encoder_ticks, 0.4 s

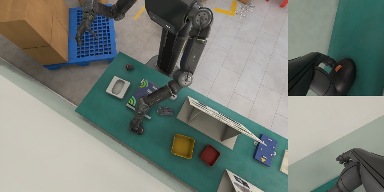R joints 11 34 13 128 59 -64 67, 510 -227 1133, 36 86 -36, 92 -38 3, 81, tips 13 -10 103, 18 89 104, 3 90 105, -11 90 102, -24 88 86. L joints 46 23 -52 54 11 -48 17, 675 266 795, 10 44 -89, -97 23 0, 81, tips 12 10 103, 20 -88 104, 5 -89 105, -8 -34 55, -18 -33 50. Torso joints 764. Base. Camera 705 363 1776, -22 -20 -95, -65 76 -1
2171,2430,2194,3502,2721,1314,2809,81,13,-10,103,18,89,104,3,90,105,-11,90,102,-24,88,86,2569,2305,1460,2667,2173,1499,2238,81,12,10,103,20,-88,104,5,-89,105,-8,-34,55,-18,-33,50,764,0,0,2048

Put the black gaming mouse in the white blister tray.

2170,2431,2194,3503,2721,1314,2809,81,13,-10,103,18,89,104,3,90,105,-11,90,102,-24,88,86,2568,2306,1460,2667,2173,1498,2238,64,13,-4,104,20,-76,105,5,-81,105,-8,-34,55,-17,-33,49,764,0,0,2048
